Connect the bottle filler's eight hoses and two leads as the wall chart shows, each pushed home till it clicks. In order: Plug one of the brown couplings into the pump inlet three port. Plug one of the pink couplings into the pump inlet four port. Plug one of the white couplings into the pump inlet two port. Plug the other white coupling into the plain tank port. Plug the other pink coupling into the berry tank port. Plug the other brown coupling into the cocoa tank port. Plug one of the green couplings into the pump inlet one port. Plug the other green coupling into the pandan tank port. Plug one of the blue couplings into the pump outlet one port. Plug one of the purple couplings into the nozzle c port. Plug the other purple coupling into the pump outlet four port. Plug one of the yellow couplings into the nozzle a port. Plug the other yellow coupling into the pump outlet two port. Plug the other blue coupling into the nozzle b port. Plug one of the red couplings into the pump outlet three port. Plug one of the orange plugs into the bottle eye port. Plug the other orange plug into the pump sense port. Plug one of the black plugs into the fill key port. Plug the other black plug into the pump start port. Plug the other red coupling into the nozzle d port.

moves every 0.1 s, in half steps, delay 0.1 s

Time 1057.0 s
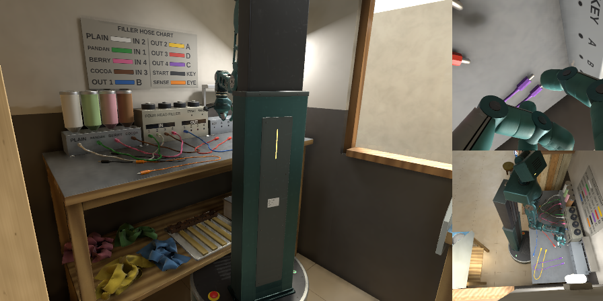C515 R503552606516581556522442578034t500529606i520512652m480512653e517500525

R580518563488426500500
R585522569488420498500
R583522569488420496500
R581520571488418494500
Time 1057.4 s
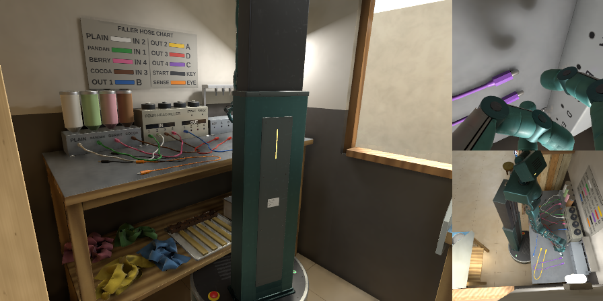C515 R519557619488586550480448583034t500529606i520512652m480512653e520498539

R577520569490422492500
R562516554492438492500
R543510538494456494500
R519504519498476496500
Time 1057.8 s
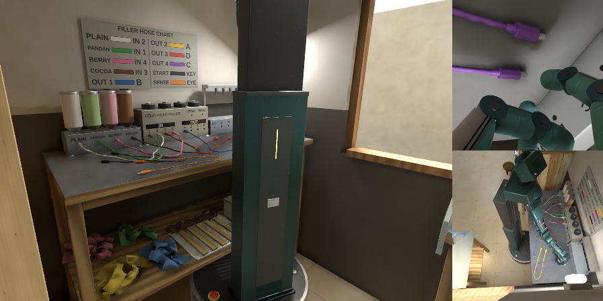C515 R535561632468590531437456563034t500529606i520512652m480512653e529487563

R504500506
hold
hold
hold
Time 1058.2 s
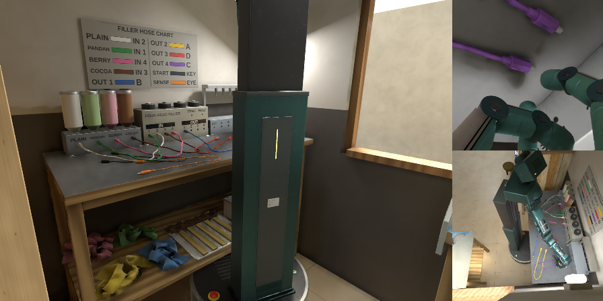C515 R537562635467591526429457557034t500529606i520512652m480512653e531484568

hold
R504518496
R508534492
R508540492
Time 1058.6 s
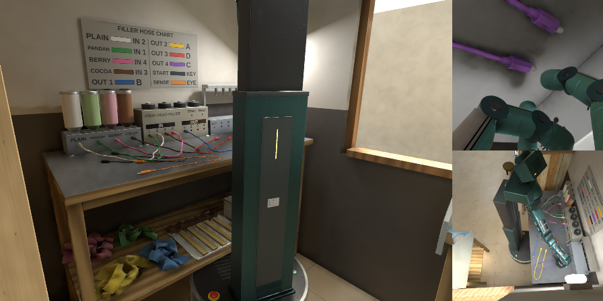C515 R538563634467591527429458557034t500529606i520512652m480512653e531483568

R506540494
R504538496
R502528500
R500514500
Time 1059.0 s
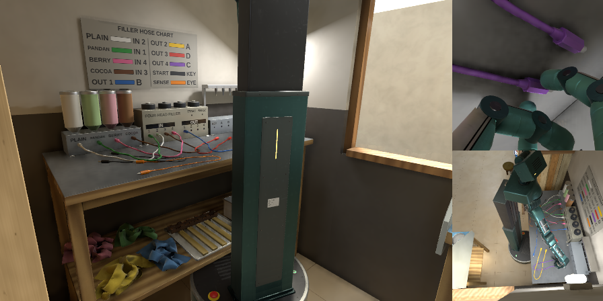C515 R539572633467590527430457557034t500529606i520512652m480512653e533480572

hold
hold
hold
Ri491495501m508495500
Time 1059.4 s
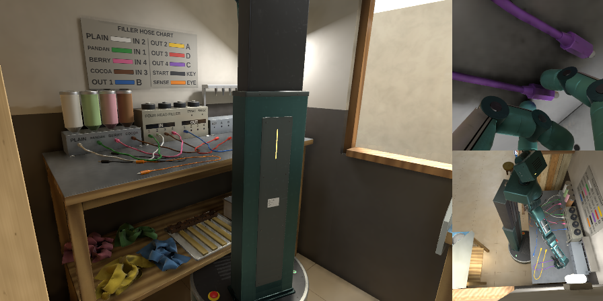C515 R539574633467591527430458557034t500529606i520512652m480512653e533478574

Ri479488489m521488490
Ri477487486m523487486
Ri478487484m523487484
Ri478487484m522487484
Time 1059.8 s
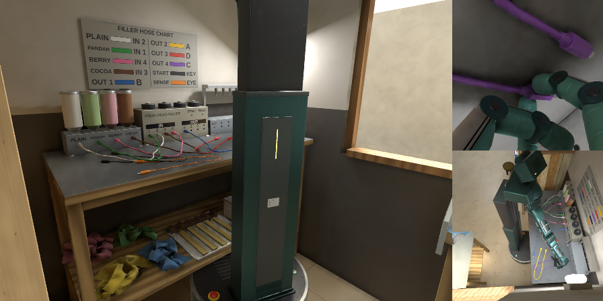C515 R539574633467591527429458557022t500529606i512507650m487508651e533478574

Ri478487484
hold
hold
hold
R500480500
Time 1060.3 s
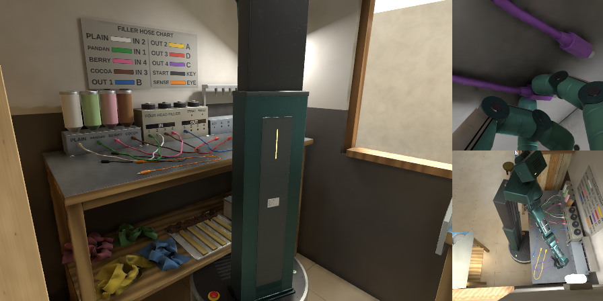C515 R539574633467591527429458557022t500529606i512507650m487507650e533478574

R500456502502500502500
R490442502508504500500
R478438505516510497500
R453456516523518487500
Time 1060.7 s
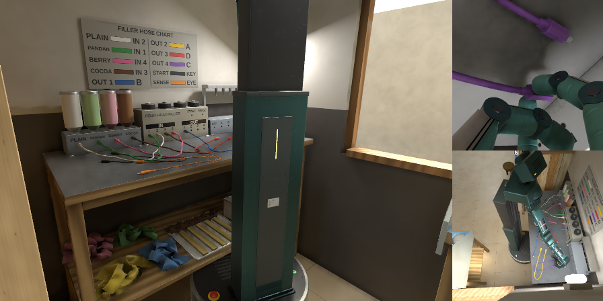C515 R538564634468589531431455557022t500529606i512507650m487507650e531485566

R435478528527526477500
R441500530521524481500
R461514527508516490500
R483512519502508496500
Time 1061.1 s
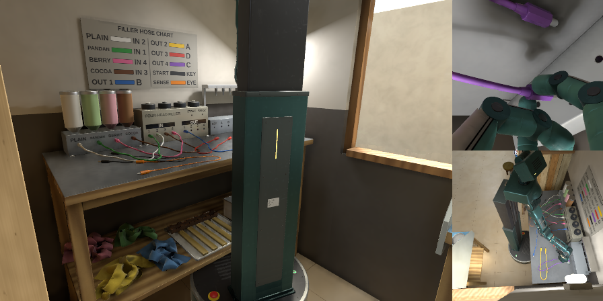C515 R527560640486586549434455561022t500529606i512507650m487507650e522491557

R498504508
hold
hold
hold
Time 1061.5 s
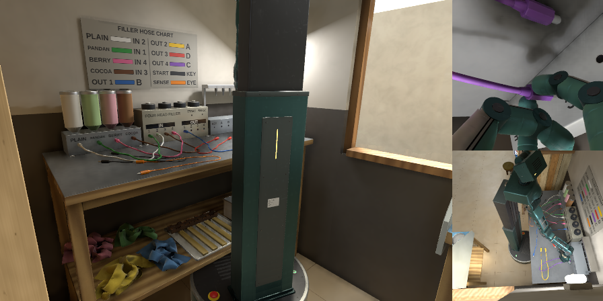C515 R526561641488586549435456562022t500529606i512507650m487507650e520490559

hold
R496508504498502500500
R492514508498504500500
R490514510498504498500
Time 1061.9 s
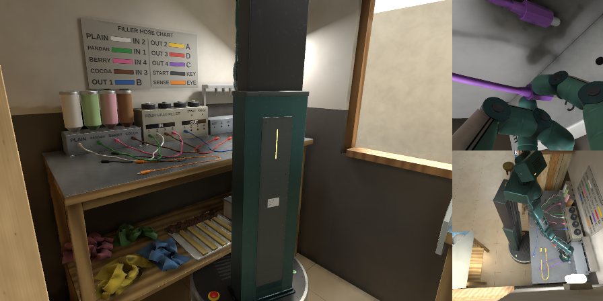C515 R525563642488587549436456563022t500529606i512507650m487507650e520489560

R490512508498504498500
R492506508
R494502508
R494500506
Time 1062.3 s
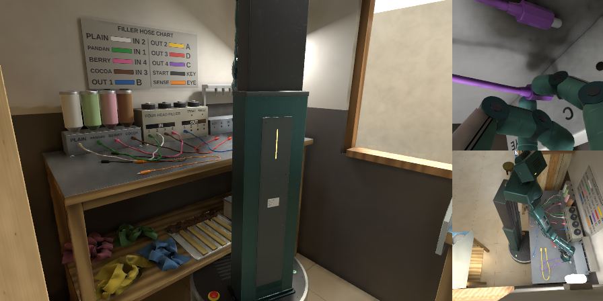C515 R523565644490587548437457565022t500529606i512507650m487507650e519487564

R496500506
R496500506
R496498506498500502500
R496500506494500508500
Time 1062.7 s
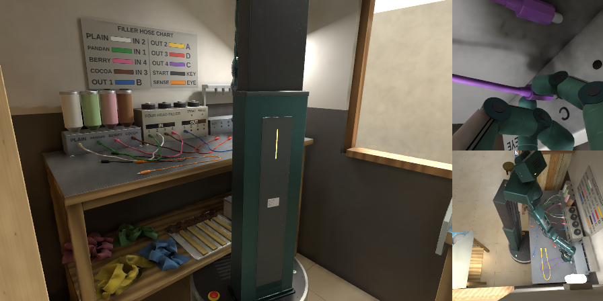C515 R522565645490587548437457565022t500529606i512507650m487507650e519486566

R498500506492500512500
R496498506498500502500
R494498506506500490500
R494500504508500490500
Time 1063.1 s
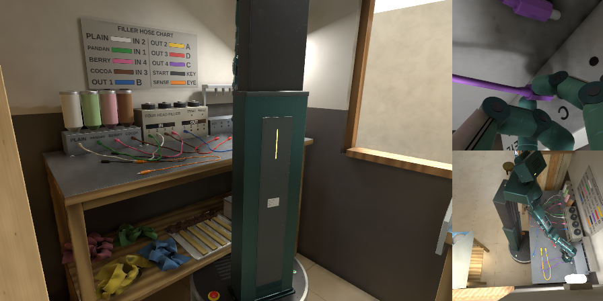C515 R522565645488588545438457566022t500529606i512507650m487507650e519483570

hold
hold
hold
R491500514494500510500
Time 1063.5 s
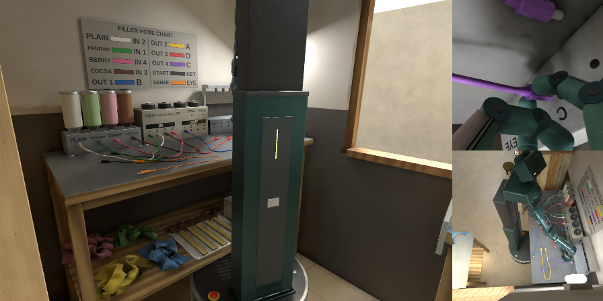C515 R522565645490587548437458565022t500529606i512507650m487507650e518484568

R487498520487500516500
R483496521498498504500
R481496521512498488500
R477496521521498481500
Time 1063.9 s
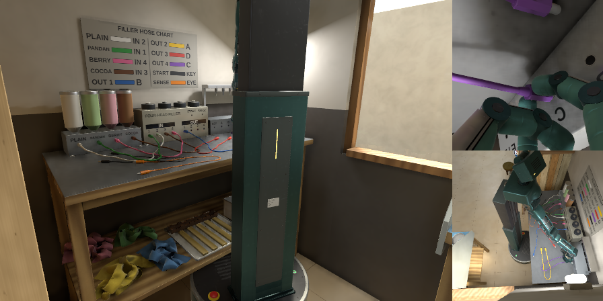C515 R521565647487589544438458567022t500529606i512507649m487507650e519480573

R477494523519500483500
R477496527506500496500
R479496531494498512500
R481496535487496522500
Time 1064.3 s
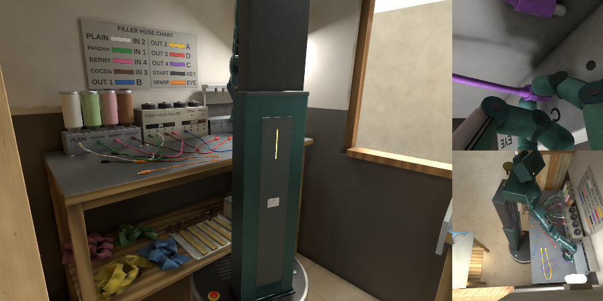C515 R520565647494587549436459565021t500529606i512507649m487507649e516483570

R481496531489498520500
R483494523504498502500
R481496521517498485500
hold
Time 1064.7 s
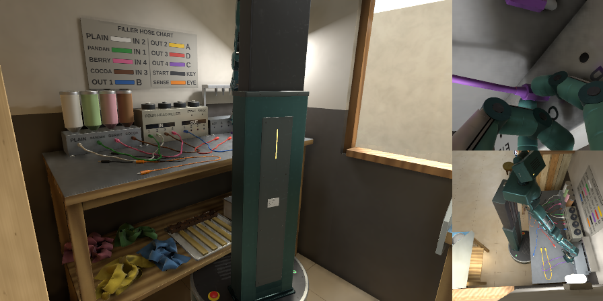C515 R520565648489589545438458566021t500529606i511507649m488507649e518476577

R483494521506498500500
R487496516
R494498508
R498498502
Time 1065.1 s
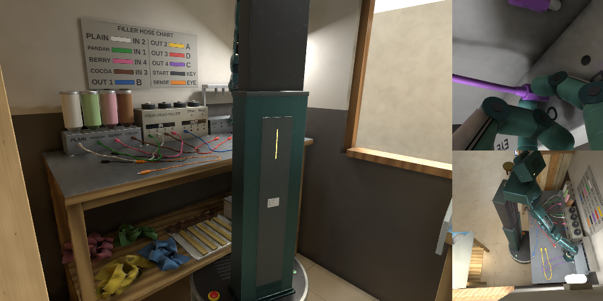C515 R520565648491588547437458565021t500529606i511506649m487507649e517480573

R502500498
R502500498
R502500498
hold
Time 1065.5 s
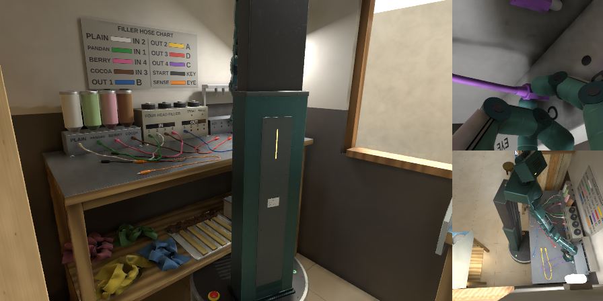C515 R520565648490587548436457564021t500529606i511507649m487507650e517482570

hold
Ri505503498m495503498
Ri511506498m489506498
Ri511506498m489506498
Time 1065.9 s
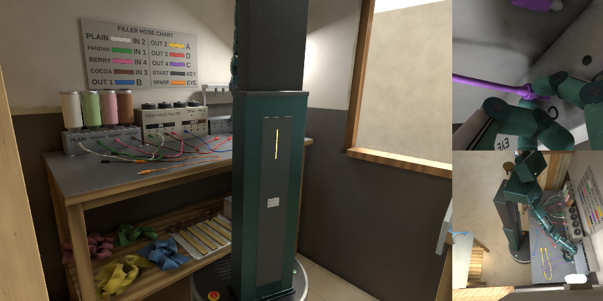C515 R520565648490587548436457564023t500529606i513507648m486508648e517482570

Ri513508500m487508500
Ri504502503m496502503
R498500500i499500504m502499504
Ri496498504m505497504
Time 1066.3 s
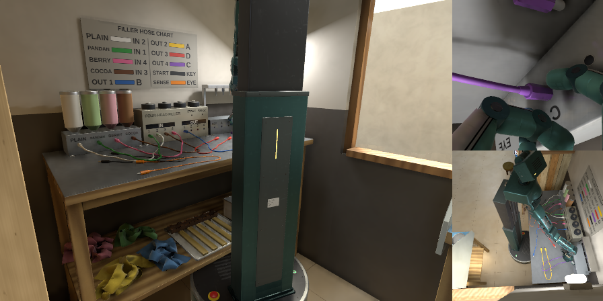C515 R520565648490587548437457564042t500529606i525514649m474515649e518483570

hold
hold
hold
R506492496496500512500
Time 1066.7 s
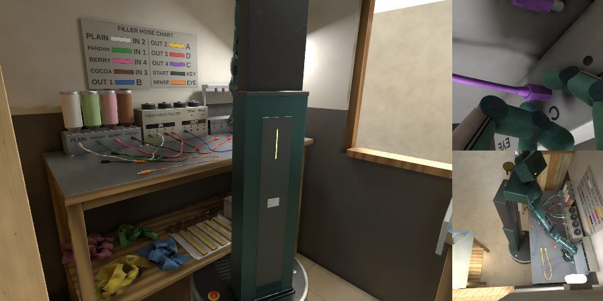C515 R520565648490587548437457564035t500529606i521512652m479512652e517483570

R508482488491498526500
R505476474487492532500
R494478458485488527500
R478490447485484513500
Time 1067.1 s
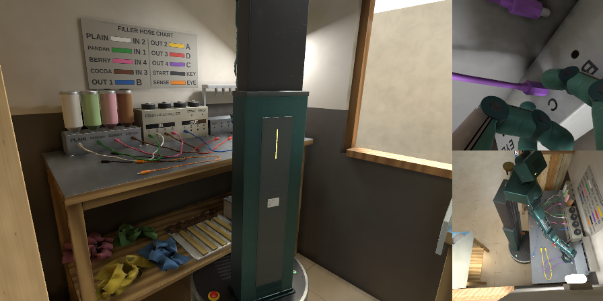C515 R520561643473587541442451566035t500529606i521512652m479512652e522484568

R466506443486480499500i499500501
R468510455490482494500
R475508469494488494500
R489504484496494496500
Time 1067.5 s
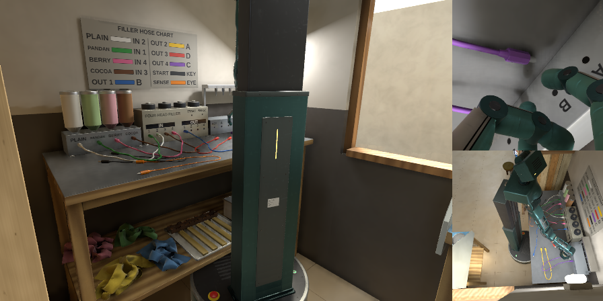C515 R514561632468590530435457562035t500529606i521512653m479512652e521488562

hold
hold
hold
R508518496500494500500
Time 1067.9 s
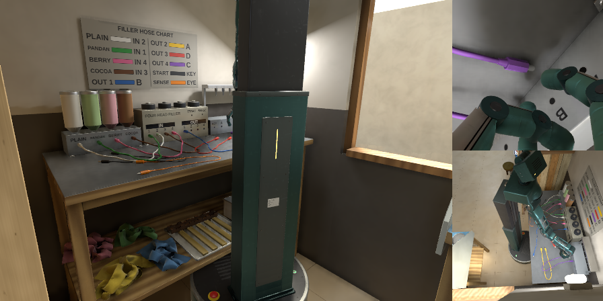C515 R513562631469591528433458561035t500529606i520512653m479512652e520489561

R514534493500488500500
R514542493500488500500
R510540496502492500500
R506536498
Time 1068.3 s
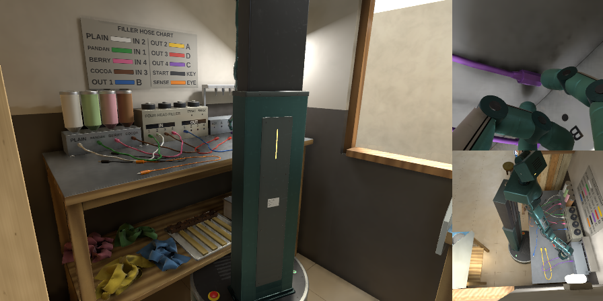C515 R516569630467591526429458556034t500529606i520512653m479512652e521488562

R502528500
R500516500
hold
hold
